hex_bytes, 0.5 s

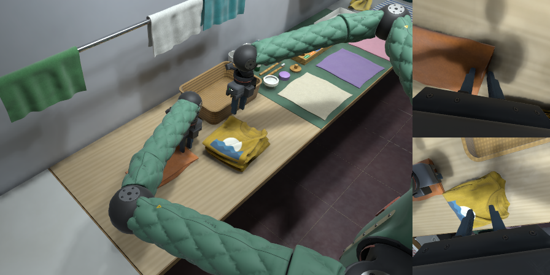R 132 855 994, -6 100 -6, 70 9 71, 34. L -63 1011 939, -9 99 -9, 70 13 71, 28. Base. Camera 1027, 1 71 70, 100 -2 0

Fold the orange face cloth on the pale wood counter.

800800800800800800AFD8007C280B8C27FC7FFE61800800800
